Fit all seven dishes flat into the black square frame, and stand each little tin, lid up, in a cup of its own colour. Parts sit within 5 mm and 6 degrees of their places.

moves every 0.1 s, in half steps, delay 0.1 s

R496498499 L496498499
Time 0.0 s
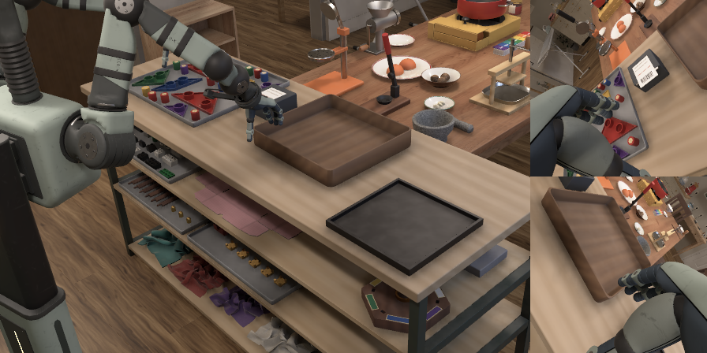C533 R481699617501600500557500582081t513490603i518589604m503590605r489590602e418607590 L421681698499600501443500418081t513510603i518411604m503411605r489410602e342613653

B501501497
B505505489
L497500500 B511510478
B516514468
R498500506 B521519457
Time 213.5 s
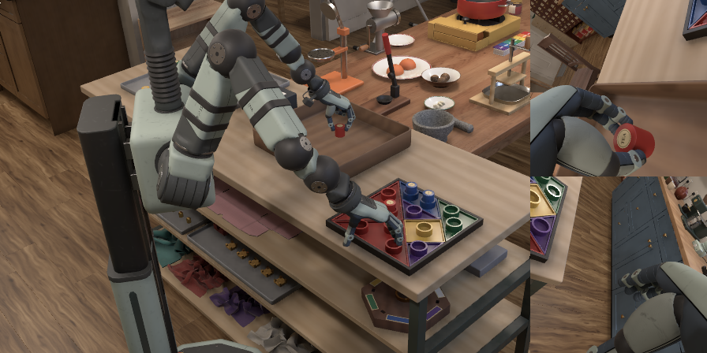C533 R536712517500600499599500512081t513490603i518589604m503590605r489590602e474621546 L536735672500600500400500498023t512480604i520444606m505443605r492464547e478632649

L534502394498522499500
L531502395500524500500e508508466
L531502397501524498500e505506485
L529502396499522497500e508508493
L526504397498522499500e513514495
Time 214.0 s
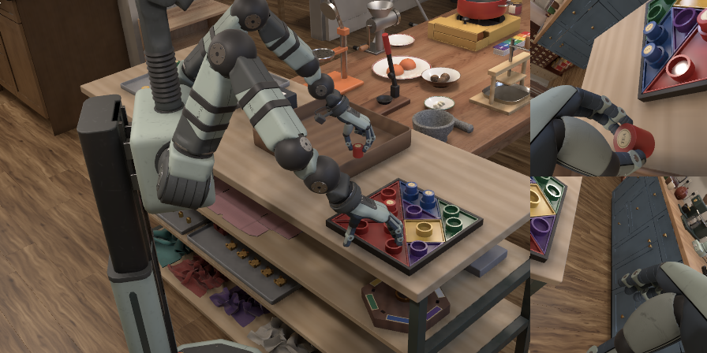C533 R536712517500600499599500512081t513490603i518589604m503590605r489590602e474621546 L545736643500600500402500519023t512480604i520444606m505443605r492464547e479633641

L525506394500522500500e518518495
L525508394500522500500e521522493
L522506395498522499500e523526494
L519506393498522499500e526532493
L518506395501522498500e527534486
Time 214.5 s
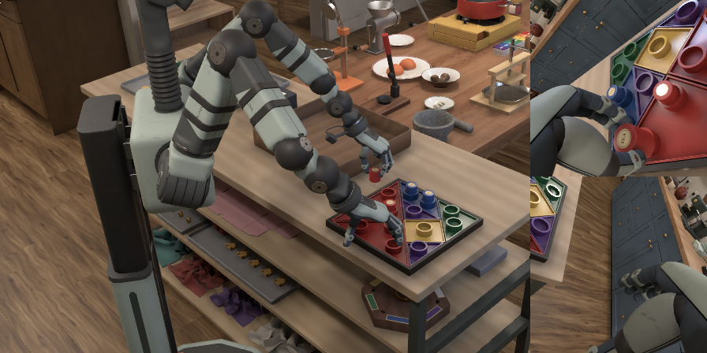C533 R536712517500600499599500512081t513490603i518589604m503590605r489590602e474621546 L553739611500600500409500541023t512480604i520444606m505443605r492464547e484639639

L516506394501522498500e528540483
L514510402498520499500e528544483
L511516419498516499500e530548488
L506524443500512500500e529546496
L502532472e523542498
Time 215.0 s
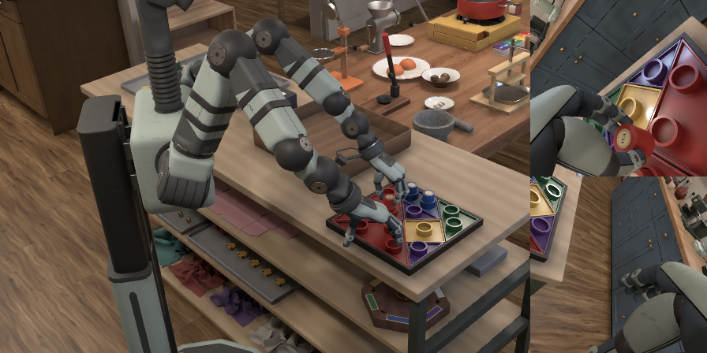C533 R536712517500600499599500512081t513490603i518589604m503590605r489590602e474621546 L557742588500600500417500556023t512480604i520444606m505443605r492464547e492650635

L499528493498502499500e514528498
L496512498e507514499
L497500501e504506500
Le503504499
hold
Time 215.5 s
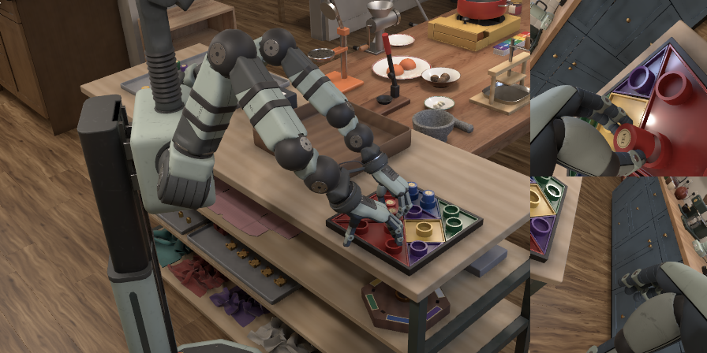C533 R536712517500600499599500512081t513490603i518589604m503590605r489590602e474620546 L557747585500600500418500557023t512480604i520444606m505443605r492464547e493654635

hold
L498500504
L498504504502500501500
L498508504
L498510504
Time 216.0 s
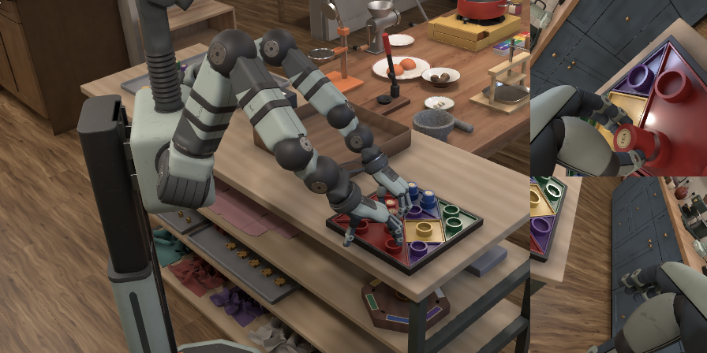C533 R536712517500600499599500512081t513490603i518589604m503590605r489590602e474621546 L557748585499600500418499557023t512480604i520444606m505443605r492464547e494654634

L498510504
L497510501
L497510501
L497510501
L497510501
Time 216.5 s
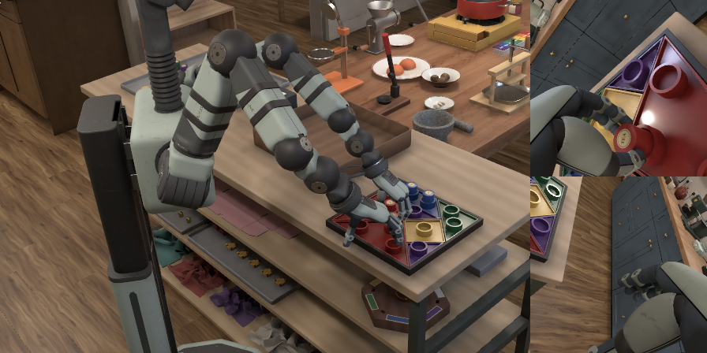C533 R536712517500600499599500512081t513490603i518589604m503590605r489590602e474621546 L557752585499600500418499557023t512480604i520444606m505443605r492464547e495657634

L496510503
hold
L496502503
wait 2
L499500502t501491498i499506498m500504498
Lt500498500i500501500m500501500
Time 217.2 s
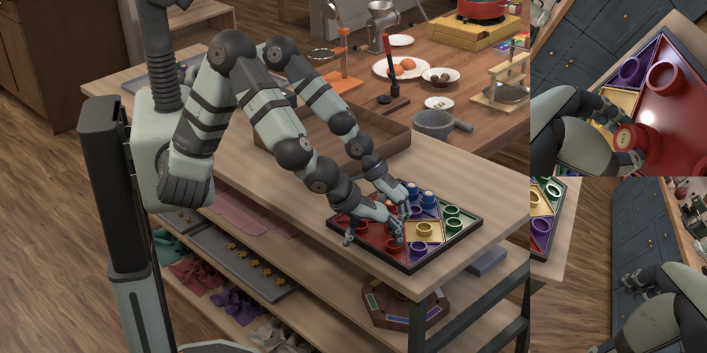C533 R536712517500600499599500512081t513490603i518589604m503590605r489590602e474621546 L557753586499600500418499557024t512480604i520444606m505444605r492464547e495657634

L496498503t500501500i500499500m500499500
L496496503
Li500499500m500499500
L499492502t500501500i500499500m500499500
L497480501t500503500i500496500m500496500
